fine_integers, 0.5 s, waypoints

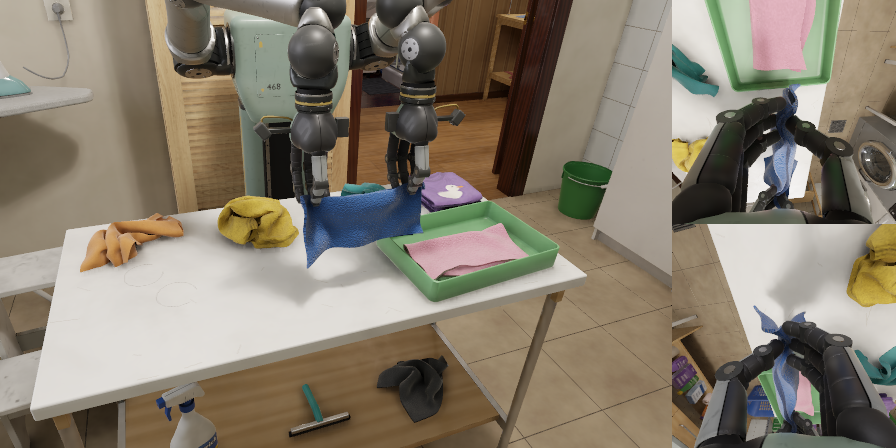R 645 -89 991, 9 -1 -100, -100 3 -9, 5, tips 0 -9 143, 23 7 145, 0 13 147, -23 9 146. L 648 90 992, 9 -1 -100, 100 -2 9, 6, tips 0 10 143, 23 -7 145, 0 -13 146, -23 -9 146. Base. Camera 1355 -289 1374, -81 28 -51, 30 95 3
64512,-8879,99081,-21458,22133,-1059,467,0,-928,14325,2303,707,14501,0,1308,14681,-2303,878,14565,64803,9038,99231,21901,21467,853,604,0,1024,14344,2303,-692,14516,0,-1349,14646,-2303,-919,14589,0,0,0

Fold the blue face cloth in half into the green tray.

64530,-8762,99069,-21467,22130,-1066,0,0,-36,13924,2303,482,14407,0,550,14465,-2303,570,14403,64825,9175,99199,21909,21514,763,0,0,109,13933,2303,-506,14451,0,-563,14356,-2303,-526,14458,-1661,12657,770
